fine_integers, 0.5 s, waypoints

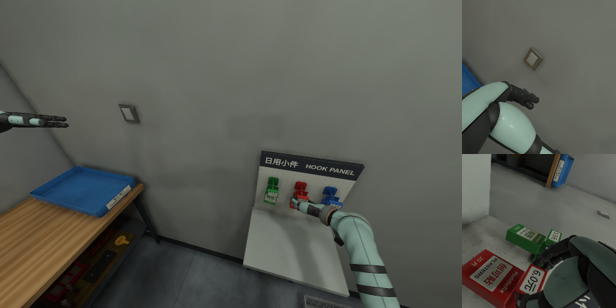R 551 -150 239, 89 0 -45, -1 100 -1, 40, tips 12 13 105, 18 66 105, 3 66 105. L 279 467 624, 67 -70 -26, -63 -72 30, 81, tips 13 10 103, 18 -89 104, 3 -89 105. Base. Camera 82 25 750, 80 21 -57, 26 -97 0
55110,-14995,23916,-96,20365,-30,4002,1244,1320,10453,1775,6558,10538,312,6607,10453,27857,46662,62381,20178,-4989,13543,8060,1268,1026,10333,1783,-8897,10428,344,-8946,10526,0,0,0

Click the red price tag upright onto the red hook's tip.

55103,-14984,23910,-98,20364,-31,4536,1210,971,10467,1776,6860,10602,310,6952,10472,27857,46674,62377,20183,-4994,13544,8060,1267,1025,10333,1783,-8896,10429,344,-8945,10527,4,1,2
